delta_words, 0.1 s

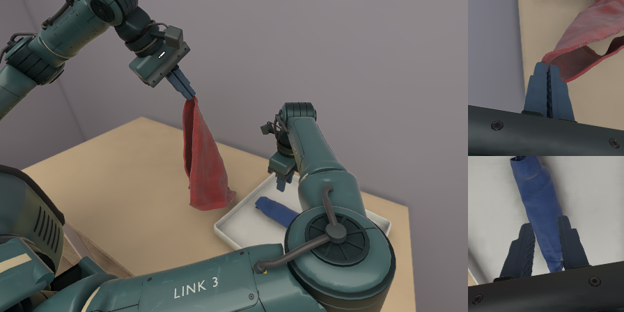R 143 397 439, 6 99 15, 66 -15 74, 26. L -104 173 498, 44 84 32, -62 54 -56, 2. Base. Camera 548, 1 58 82, 100 -1 0

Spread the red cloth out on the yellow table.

R away 1 L left 40 down 42 away 20 tipnear 1 ccw 1 tipleft 3 close 2 B500500500
